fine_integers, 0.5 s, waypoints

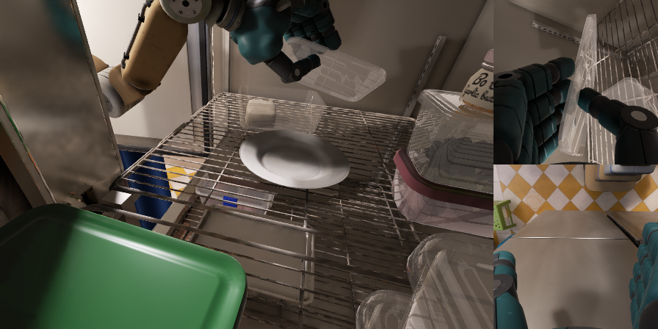R 291 -339 1436, 0 0 -100, 0 100 0, 156, tips 0 -96 181, 43 93 184, 14 93 184, -14 93 184, -43 93 184. L 816 280 1446, 73 60 -34, 1 -51 -86, 0, tips 0 14 177, 43 -11 182, 14 -11 182, -14 -11 182, -43 -11 182. Camera 810 -260 1515, -17 81 -55, 97 24 6
29113,-33940,143573,8,-31407,-11,15640,0,-9582,18063,4273,9286,18367,1424,9286,18367,-1424,9286,18367,-4273,9286,18367,81557,28041,144642,-19640,4726,-8513,2,0,1435,17747,4273,-1147,18243,1424,-1147,18243,-1424,-1147,18243,-4273,-1147,18243

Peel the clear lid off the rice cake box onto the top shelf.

29075,-33900,143600,17,-31398,19,15640,0,-9581,18064,4273,9284,18368,1424,9284,18368,-1424,9284,18368,-4273,9284,18368,92297,29109,144554,-20546,6852,-10378,35,0,1090,17622,4273,-881,18147,1424,-995,18188,-1424,-965,18156,-4273,-847,18143
